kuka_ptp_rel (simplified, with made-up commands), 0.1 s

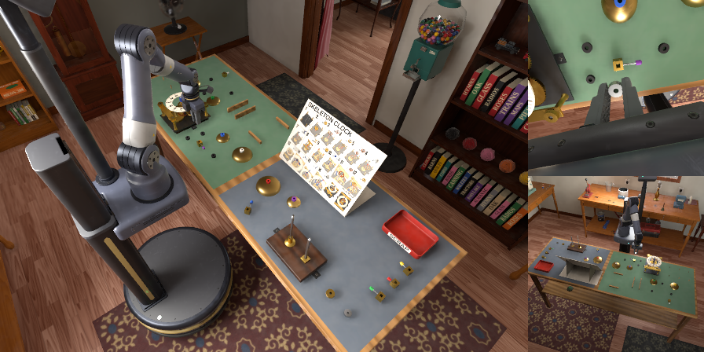R joints -33 31 102 0 48 29, 383 212 150, -1 -1 -100, 8 -100 1, 19. Torso joints 577. Base. Camera -60 -873 1099, 39 51 -77, 79 -61 -1

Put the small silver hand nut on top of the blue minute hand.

PTP_REL {A1 -1.87, A2 0.98, A3 -2.71, A4 -0.12, A5 1.56, A6 -2.09}
GRIP(10.6)
